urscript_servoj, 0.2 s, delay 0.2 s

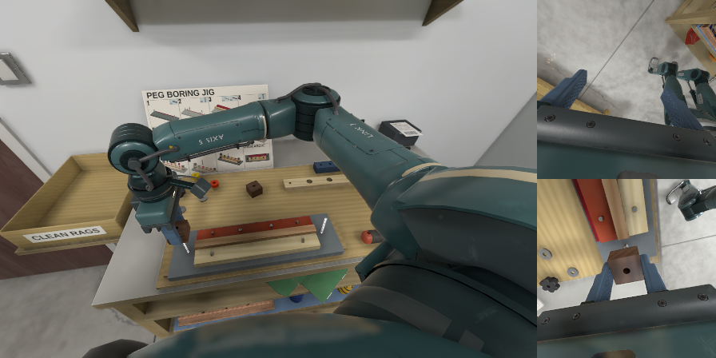R joints 89 23 -91 101 -91 89 15, 423 -41 122, 0 0 -100, -89 45 0, 39. L joints 48 114 -33 108 111 -101 4, 271 514 289, 0 0 -100, 0 -100 0, 110. Torso joints 428. Base. Head -36 42. Camera 97 -49 503, 60 -44 -67, -59 -81 0
servoj([1.5544, 0.3942, -1.5918, 1.7630, -1.5888, 1.5523, 0.2672]) # right
rq_move(164) # right
servoj([0.8291, 1.9813, -0.5684, 1.8815, 1.9298, -1.7639, 0.0773]) # left
rq_move(0) # left
set_torso([0.428])
set_base([0.000, 0.000, 0.0000])
set_head([-0.6261, 0.7315])

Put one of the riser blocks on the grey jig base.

servoj([1.5418, 0.3949, -1.6009, 1.7632, -1.6049, 1.5389, 0.2667]) # right
rq_move(255) # right
set_base([0.000, 0.000, -0.0001])
